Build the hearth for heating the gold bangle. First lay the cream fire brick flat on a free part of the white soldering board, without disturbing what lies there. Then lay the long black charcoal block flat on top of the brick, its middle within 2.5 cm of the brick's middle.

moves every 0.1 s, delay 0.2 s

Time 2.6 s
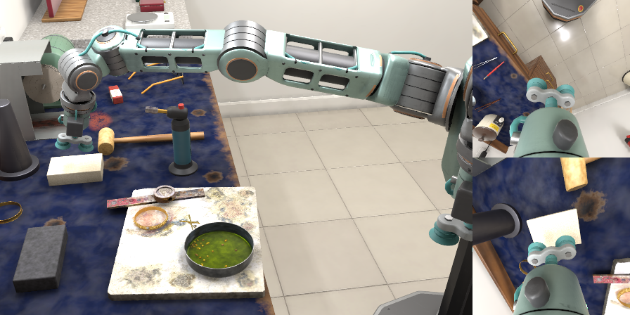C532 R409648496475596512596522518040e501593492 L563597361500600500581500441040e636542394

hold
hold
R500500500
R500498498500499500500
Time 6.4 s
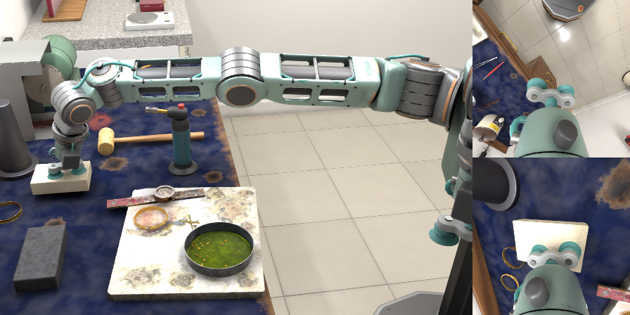C532 R406655484471595511589522541000e500600486 L563597360500600500581500441040e636542394

hold
hold
R497500500501500503500
hold
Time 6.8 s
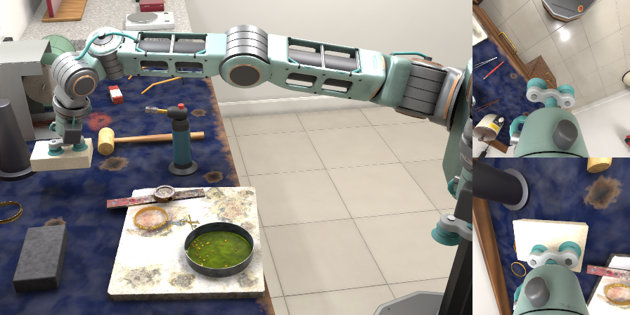C532 R409643484471595511589522541000e502591486 L563597360499600500581500441040e636542394

R498498499501500503500
hold
R499500498501499503500
R507501489501494503500
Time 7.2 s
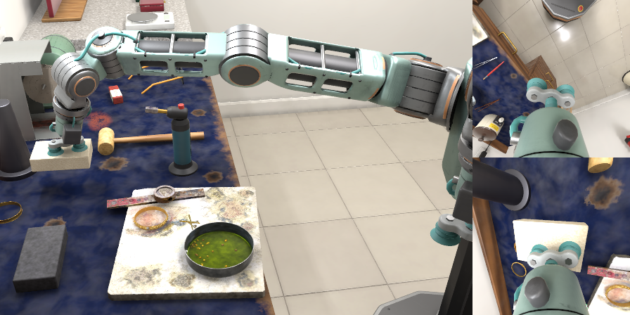C532 R409643483470595512588523541000e502590485 L563597360499600500581500441040e636542394

R516499480501489502500
R522497475501485502500
R523498474501483501500
R523499475501482502500
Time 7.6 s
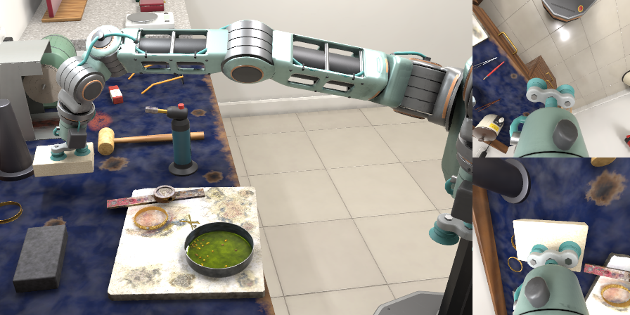C532 R412644479468594509584523548000e504585478 L563597361500600500581500441040e636542394

R522500476501481502500
R522499476501481502500
R522499475500481501500
R523500474500481501500e512498474
